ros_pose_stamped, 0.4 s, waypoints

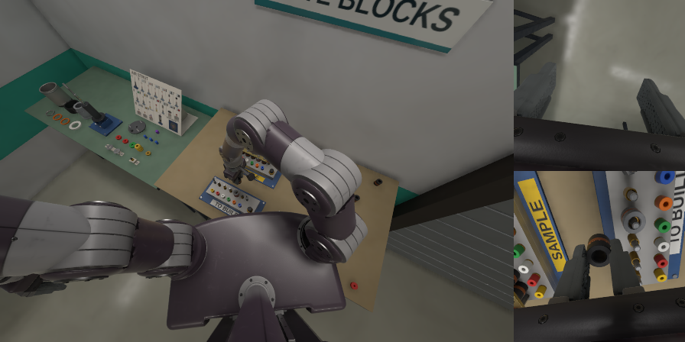R 364 48 115, 0 -2 -100, -82 57 -1, 26. L 56 484 309, 0 -1 -100, -89 45 -1, 94. Base. Camera 4 -3 864, 46 -4 -89, -9 -100 0
right_pose: {position: {x: 0.3642, y: 0.0481, z: 0.1154}, orientation: {x: 0.466, y: -0.885, z: 0.007, w: 0.004}}
right_gripper: {position: 0.0262}
left_pose: {position: {x: 0.0562, y: 0.4842, z: 0.3089}, orientation: {x: 0.523, y: -0.852, z: 0.004, w: 0.001}}
left_gripper: {position: 0.0940}
base: {forward: 0.0000, left: 0.0000, turn_left: 0.000}

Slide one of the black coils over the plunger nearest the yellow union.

right_pose: {position: {x: 0.3727, y: 0.1341, z: 0.1135}, orientation: {x: 0.466, y: -0.885, z: 0.001, w: 0.001}}
right_gripper: {position: 0.0000}
base: {forward: 0.0001, left: -0.0001, turn_left: 0.000}
